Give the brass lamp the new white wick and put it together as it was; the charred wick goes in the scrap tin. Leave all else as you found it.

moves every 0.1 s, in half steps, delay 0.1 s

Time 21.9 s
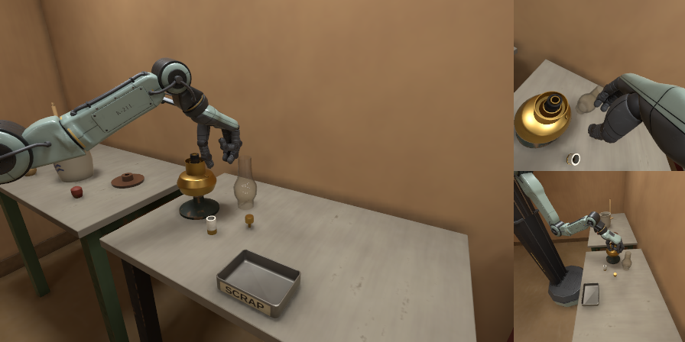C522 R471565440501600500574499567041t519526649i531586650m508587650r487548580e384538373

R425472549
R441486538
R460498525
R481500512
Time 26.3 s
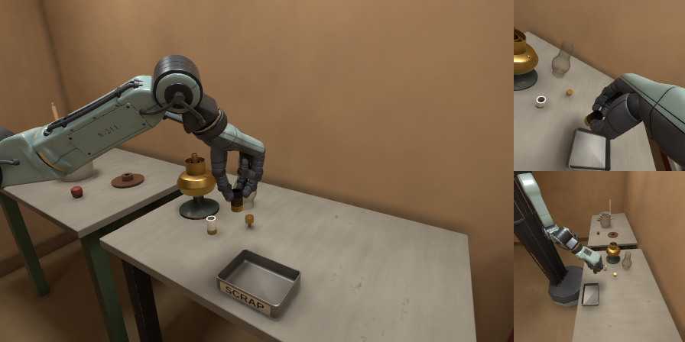C522 R490568386500600501574500568017t519536648i530573650m508572650r487552567e390538358

R541566429
R533578443
R524586458
R510586478
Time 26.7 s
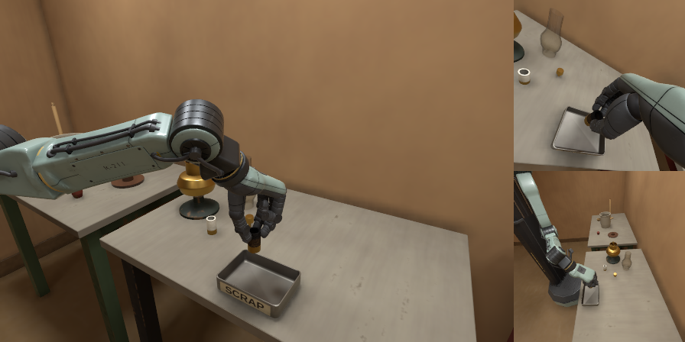C522 R499583371499600501574500568017t519536648i530573650m508572650r487552567e395536353

R502576492
R499554502
R500532504t500509498i500496499m500495498
R501516503t500503499i500498499m500498499
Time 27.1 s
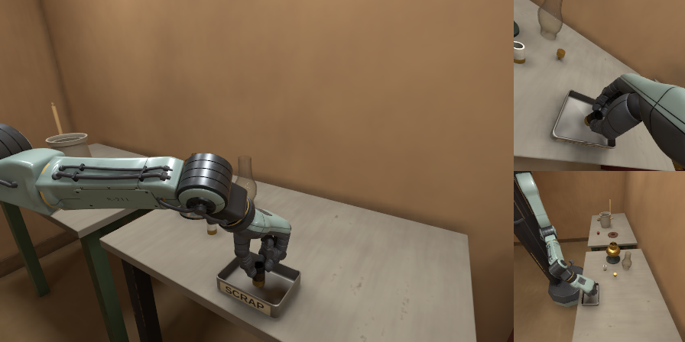C522 R500600368499600500574500568017t519536648i530573650m508572650r487552567e397535352

Rt500499500i500501500m500501500
hold
Ri500501500m500501500
Rt500499500i500501500m500501500
Rt500497500i500503500m500503500
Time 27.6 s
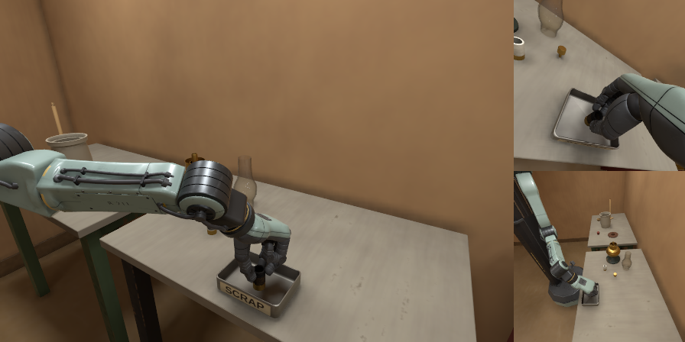C522 R501602368500600500574500568020t519535649i531575650m508574650r487552567e397535352

Rt500493500i500507500m500509500r500498504
Ri500507500r500497507
Rt500498500r500497508
R500498500i500501500m500501500r500499507
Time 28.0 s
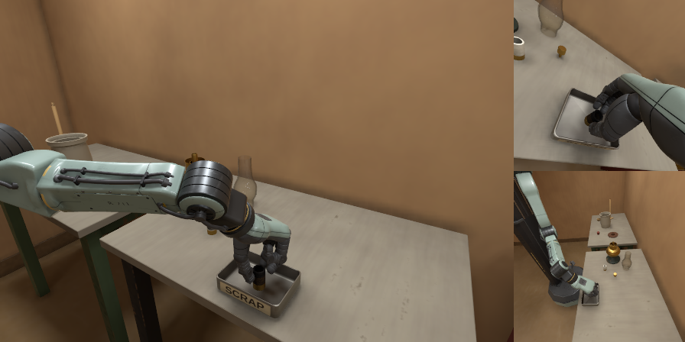C522 R501602368500600500574500568033t519529649i531581650m508581650r487550571e397535352

R500484500t500498500i500504500m500503499r500500505
R499470502r500500504
R493460508m500503500
R487458518
